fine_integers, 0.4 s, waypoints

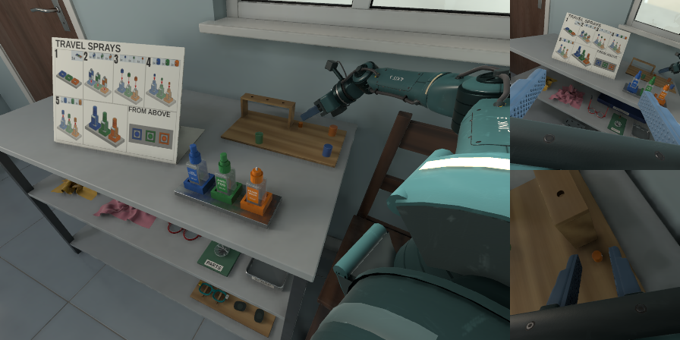R 518 -654 62, 70 12 -70, 17 -99 0, 34. L 342 312 284, 71 -70 -7, -70 -71 3, 110. Base. Head -41 40. Camera 93 -56 431, 58 -50 -64, -66 -75 0
51802,-65417,6236,-28290,-2381,-11878,3356,34230,31233,28352,18338,-7220,16874,11000,0,0,0,-7205,6995

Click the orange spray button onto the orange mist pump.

53597,-65091,3208,-28306,-2384,-11866,3356,34238,31234,28349,18342,-7218,16873,11000,4,12,0,-7203,6994
